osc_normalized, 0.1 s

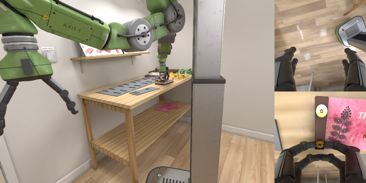R 165 -661 38, -10 4 -99, -38 -92 1, 13, tips 19 -15 130, 18 14 130, -18 5 129, -18 -5 129. L 291 509 194, 0 0 -100, -56 -83 0, 126, tips 18 74 147, 18 -74 147, -18 -74 147, -18 74 147. Base. Camera -43 743 324, 32 -91 -25, -95 -31 -7

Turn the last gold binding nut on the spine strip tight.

[0.018, 0.020, 0.000, 0.004, -0.004, -0.345, 1.00, 0.000, 0.000, 0.000, 0.000, 0.000, 0.000, 0.000, 0.000, 0.000, 0.000, 0.000, 0.000, 0.000, 0.000, 0.000, 0.000, 0.000, 0.000, -1.00, 0.000, 0.000, 0.000, 0.000, 0.000, 0.000, 0.000, 0.000, 0.000, 0.000, 0.000, 0.000, 0.000, 0.000, 0.000]
